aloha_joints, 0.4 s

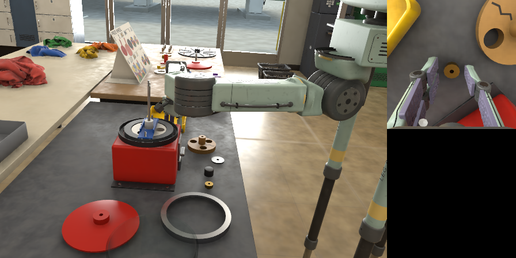R joints -18 91 96 102 -89 -84 52, 651 -271 30, 0 0 -100, -70 72 0, 40. Torso joints 615. Base. Camera 568 794 554, 1 -91 -42, -100 -4 6
[-0.320, 1.586, 1.678, 1.788, -1.561, -1.466, 0.902, 0.34, 0.615, 0.000, 0.000, 0.000]

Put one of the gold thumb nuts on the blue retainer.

[-0.320, 1.581, 1.683, 1.784, -1.556, -1.463, 0.905, 0.00, 0.615, 0.000, 0.000, 0.000]
